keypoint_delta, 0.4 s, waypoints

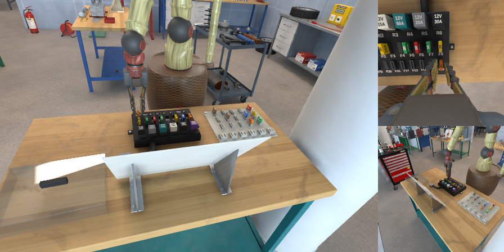R -178 518 762, 0 100 -1, -96 0 -26, 20. Camera 606, 5 61 79, 100 -9 0

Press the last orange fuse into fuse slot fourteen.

R570480510500500500500500500
